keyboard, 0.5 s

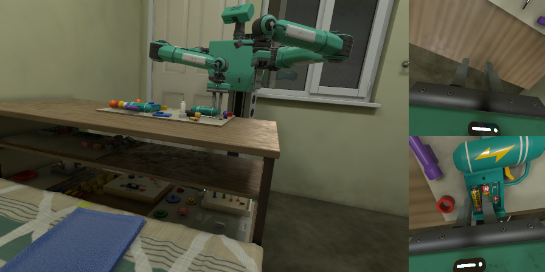R 72 109 1159, -1 100 -1, -96 0 28, 19. L 200 -9 871, 0 100 1, 2 -1 100, 30. Camera 921, 2 23 97, 100 -8 0

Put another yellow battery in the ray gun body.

R> r6 s1
